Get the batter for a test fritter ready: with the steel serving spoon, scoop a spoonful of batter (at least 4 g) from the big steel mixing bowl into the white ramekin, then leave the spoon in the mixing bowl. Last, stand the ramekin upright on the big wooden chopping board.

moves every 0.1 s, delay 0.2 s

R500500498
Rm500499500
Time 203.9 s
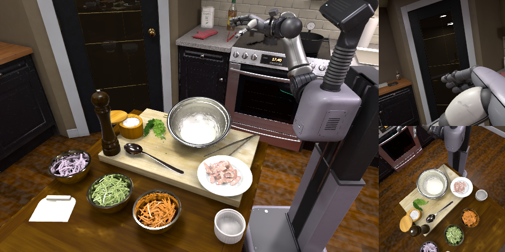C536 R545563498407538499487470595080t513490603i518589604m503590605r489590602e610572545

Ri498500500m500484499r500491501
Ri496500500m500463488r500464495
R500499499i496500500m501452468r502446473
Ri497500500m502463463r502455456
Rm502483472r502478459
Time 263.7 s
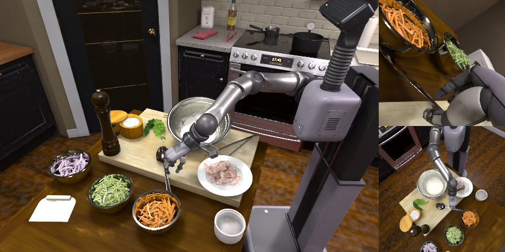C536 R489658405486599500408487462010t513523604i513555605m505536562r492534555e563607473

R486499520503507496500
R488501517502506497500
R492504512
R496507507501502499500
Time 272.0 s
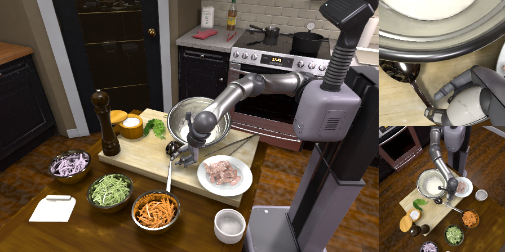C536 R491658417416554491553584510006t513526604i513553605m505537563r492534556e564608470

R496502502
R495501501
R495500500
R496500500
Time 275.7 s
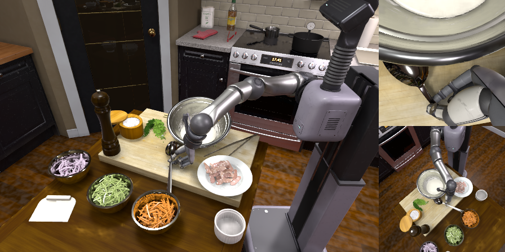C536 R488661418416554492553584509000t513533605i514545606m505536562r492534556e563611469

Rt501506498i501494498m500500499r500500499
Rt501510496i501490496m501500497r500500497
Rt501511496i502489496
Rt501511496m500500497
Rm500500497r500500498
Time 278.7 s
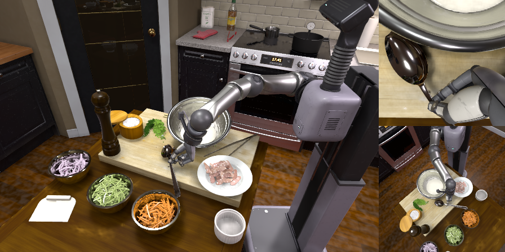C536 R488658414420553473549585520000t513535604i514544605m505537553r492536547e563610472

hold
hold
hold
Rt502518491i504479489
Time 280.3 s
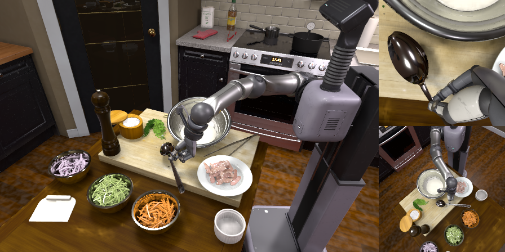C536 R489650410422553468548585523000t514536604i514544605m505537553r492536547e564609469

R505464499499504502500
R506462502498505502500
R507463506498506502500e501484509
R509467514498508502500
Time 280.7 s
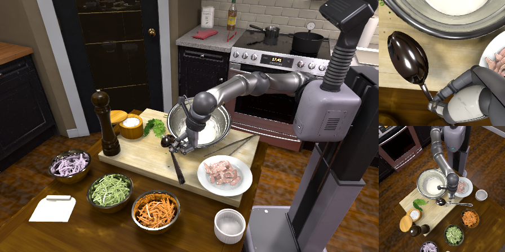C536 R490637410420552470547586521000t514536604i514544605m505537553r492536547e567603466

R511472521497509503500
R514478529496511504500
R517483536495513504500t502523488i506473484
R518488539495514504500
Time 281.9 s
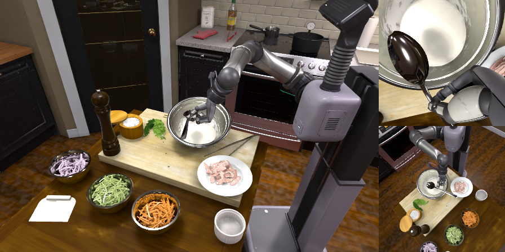C536 R504627439408539498539592491000t513536604i514544605m505537553r492536547e565588504

R503502502500501500500
hold
hold
hold
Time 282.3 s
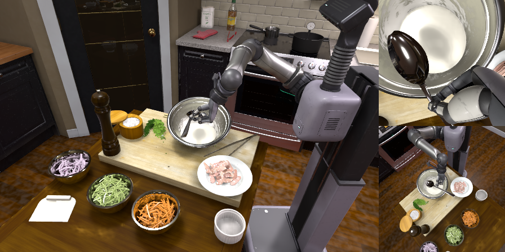C536 R506628442408538501538592488000t513536604i514544605m505537553r492536547e566588508

hold
R501505499500499499500
R501511499499498498500
R500521498499495496500
R500527498498494495500
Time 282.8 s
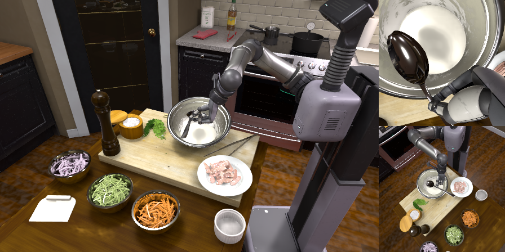C536 R506629442408539501539592489000t513536604i514544605m505537553r492536547e566588508

R500530497498493495500
R500529497498494495500
R501525498499495496500
R501520499
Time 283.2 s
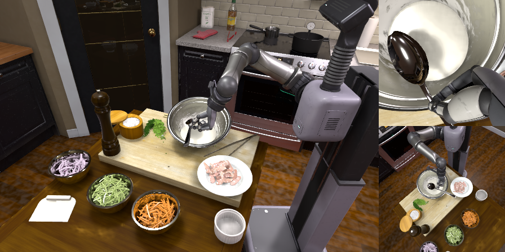C536 R505639441410544494544589490000t513536604i514544605m505537553r492536547e564592510

R501516499
R501513499
R501510499t501523488
R501506499
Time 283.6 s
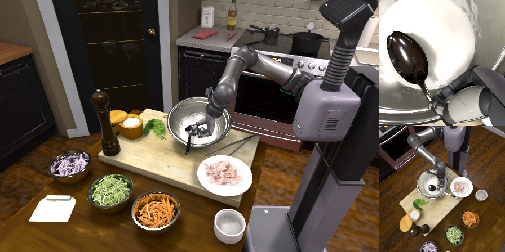C536 R505646441412546491547588490000t513536604i514544605m505537553r492536547e563596511

hold
hold
hold
hold
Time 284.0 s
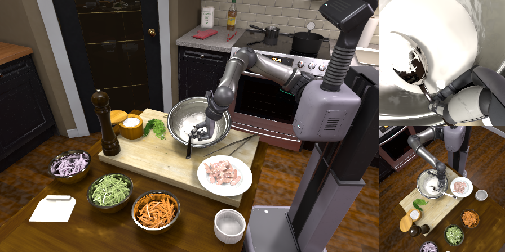C536 R505648441412546491547588490000t513536604i514544605m505537553r492536547e562597510

hold
hold
hold
hold
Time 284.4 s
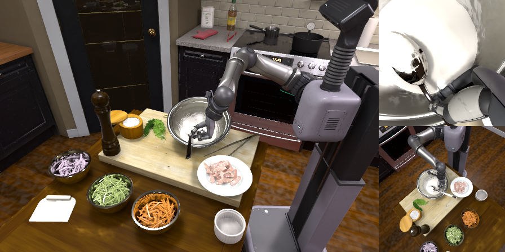C536 R505648441412546491547588491000t513536604i514544605m505537553r492536547e562597510

R502499500
R503500502501499501500
R505500504502498502500
R507500506503498503500
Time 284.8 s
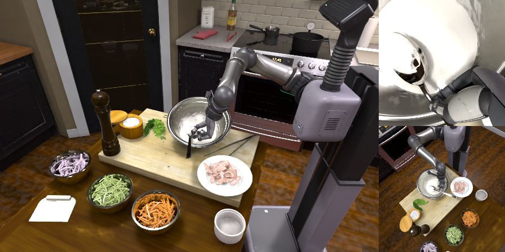C536 R506648441412546490547588491000t513536604i514544605m505537553r492536547e562597511

R509499506504498504500
R508493505504498504500
R506486504
R504476502
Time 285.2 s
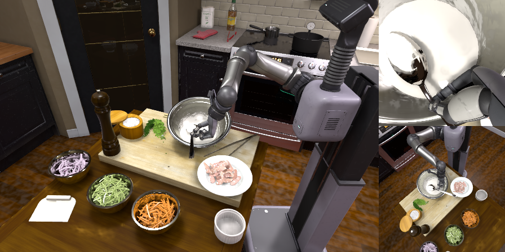C536 R508648443410543490544590495000t513536604i514544605m505537553r492536547e563595513

R502470501
R501467500501500501500
R501468498502500502500
R501475497505501504500
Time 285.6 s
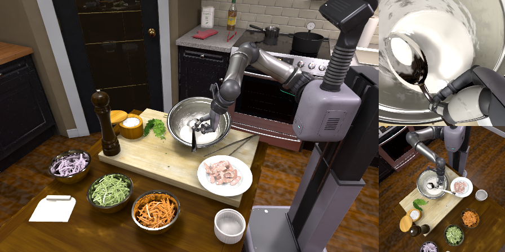C536 R508641444410542490543590496000t513536604i514544605m505537553r492536547e565593514

R501483495507501507500
R501491494510502510500
R501496493512502512500
R501498494513502512500
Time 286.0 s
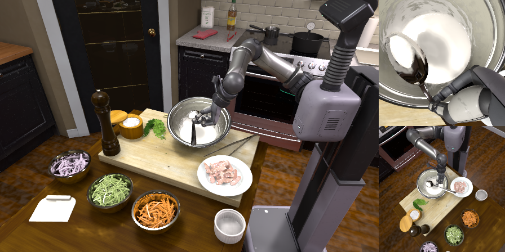C536 R508633443408538492538593501000t513536604i514544605m505537553r492536547e566588512

R501498494512502512500
R501499495509502509500
R501499496507501507500
hold
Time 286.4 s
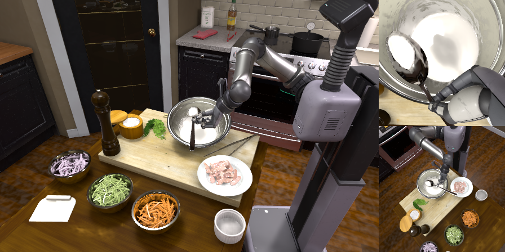C536 R508632441403525499524596514000t513536604i514544605m505537553r492536547e567585505

hold
hold
hold
hold
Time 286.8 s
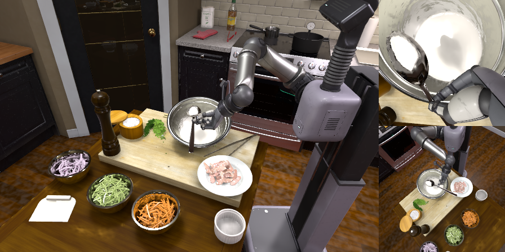C536 R508632441402520501520596518000t513536604i514544605m505537553r492536547e568584501

hold
hold
hold
hold
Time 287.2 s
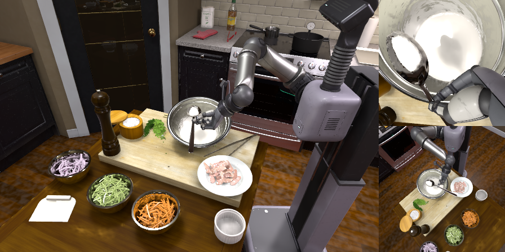C536 R508632441402520501520596518000t513536604i514544605m505537553r492536547e568584501

hold
hold
hold
hold
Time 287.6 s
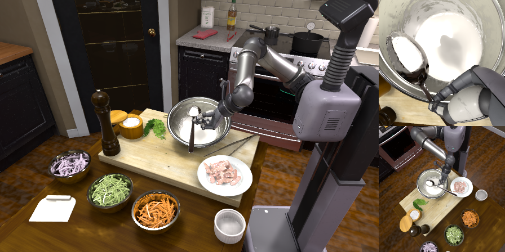C536 R508632441402521501520596518000t513536604i514544605m505537553r492536547e568584501

hold
hold
hold
R503499497500499500500
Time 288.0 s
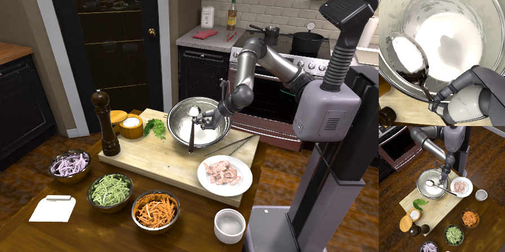C536 R508632441402521501520596518000t513536604i514544605m505537553r492536547e568584501

R505499494500497500500
R510498488500493500500
R514498482500490500500
R519498475501486499500
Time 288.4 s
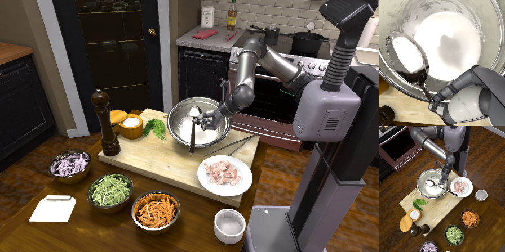C536 R510631439402521498520596519000t513536604i514544605m505537553r492536547e568584501

R522498470501483499500
R525498466501481499500t502522489i506472483
R526498465500480500500
R526499465500479500500
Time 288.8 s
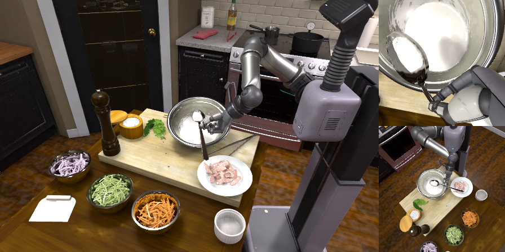C536 R515631431404522483517596522000t513536604i514544605m505537553r492536547e568583500

R526500466500479499500
R525501467500479499500
R524502468500480499500
R524504468500480500500
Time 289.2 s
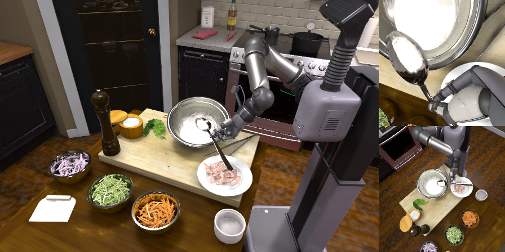C536 R525631418411522460512596526000t513535604i514544605m505537553r492536547e568583498

R523504469500479500500
R523505469500479500500
R522505470500479500500
R523505469500479500500
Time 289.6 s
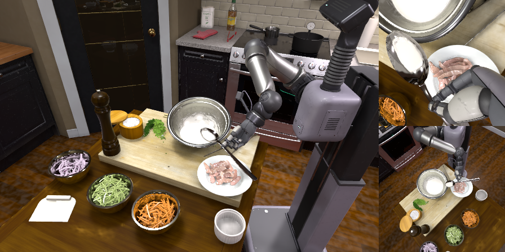C536 R533632407423522440506596528000t513535604i514544605m505537553r492536547e568584496

R522506469500480500500
R522507469500480500500
R521509468500480500500
R521511468500479500500
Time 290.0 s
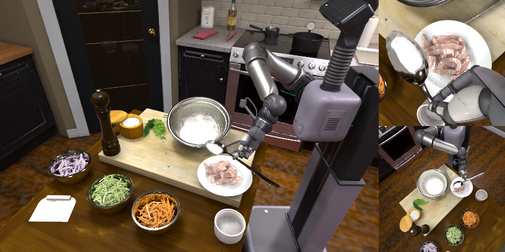C536 R542635394442522421498596528000t513535604i514544605m505537553r492536547e566587492

R520514467500479500500
R520516467500480500500
R519518466500480500500
R519521465500480500500
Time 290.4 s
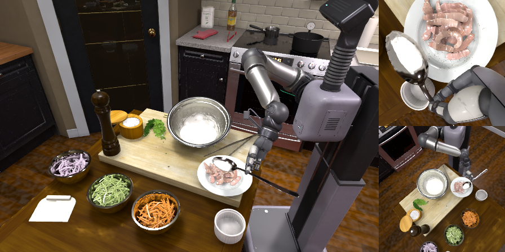C536 R549638384461522411492596527000t513535604i514544605m505537553r492536547e565590488

R518523465500480500500
R517522466500482500500
R515521469500483500500
R513517473500486500500
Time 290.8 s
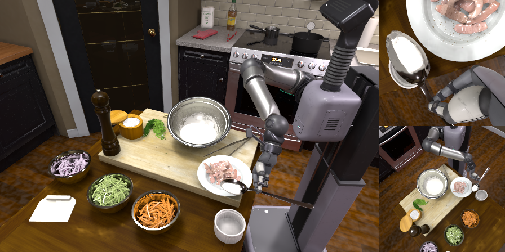C536 R556646372483522404486596525000t513535604i514544605m505537553r492536547e563597480

R511514479500488500500
R508510485500492500500
R506506491500494500500
R503503495
